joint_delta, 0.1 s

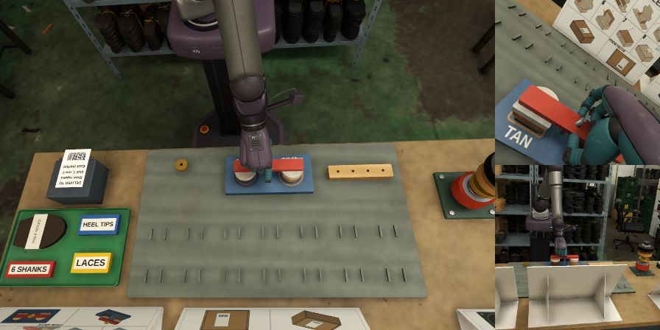R joints -23 38 -1 130 18 -25 3, 440 147 929, -1 9 -100, 100 3 -1, 15, tips 19 26 107, 18 67 108, 6 45 63, -10 43 56, -22 42 51. Torso joints 788. Base. Camera 735 142 1634, -39 -6 -92, 0 100 -7

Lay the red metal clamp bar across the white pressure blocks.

R500500500501500500500505t500495501i500504500m500500500r500499500l501499500
